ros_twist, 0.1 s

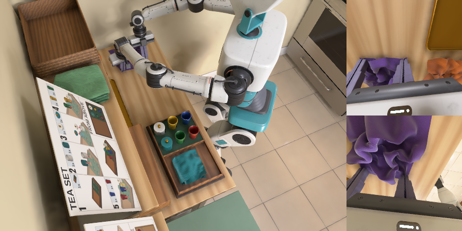R 561 -34 16, -19 20 -96, -71 -71 0, 2. L 660 61 16, 22 -17 -96, 60 80 0, 2. Base. Camera 66 888 1230, 16 -47 -87, -93 -36 3

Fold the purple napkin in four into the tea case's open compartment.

right_twist: {linear: {x: 0.000, y: 0.000, z: 0.000}, angular: {x: 0.00, y: 0.00, z: 0.00}}
right_gripper: {position: 0.000}
left_twist: {linear: {x: 0.000, y: 0.000, z: 0.000}, angular: {x: 0.00, y: 0.00, z: 0.00}}
left_gripper: {position: 0.000}
cmd_vel: {linear: {x: 0.000, y: 0.000}, angular: {z: 0.00}}
